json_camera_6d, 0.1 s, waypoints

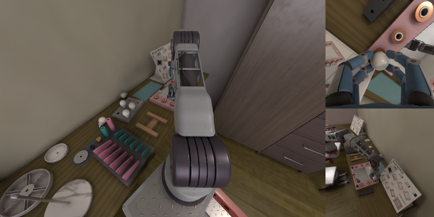R 95 -282 957, 0 70 72, 22 70 -68, 28, tips 19 -22 146, 18 22 146, -18 21 146, -18 -21 146. Base. Camera 571, 0 -70 -72
{"arm": {"position": [0.095, -0.282, 0.957], "rotation": [0.976, -0.155, 0.151, 0.216, 0.700, -0.681], "gripper": 0.028, "thumb": [0.019, -0.022, 0.146], "index": [0.018, 0.022, 0.146], "middle": [-0.018, 0.021, 0.146], "ring": [-0.018, -0.021, 0.146]}, "base": [0.000, 0.000, 0.000]}

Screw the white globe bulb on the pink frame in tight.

{"arm": {"position": [0.096, -0.282, 0.957], "rotation": [0.683, -0.524, 0.509, 0.731, 0.489, -0.476], "gripper": 0.034, "thumb": [0.019, -0.026, 0.146], "index": [0.018, 0.024, 0.146], "middle": [-0.018, 0.024, 0.146], "ring": [-0.018, -0.024, 0.146]}, "base": [0.000, 0.000, -0.001]}
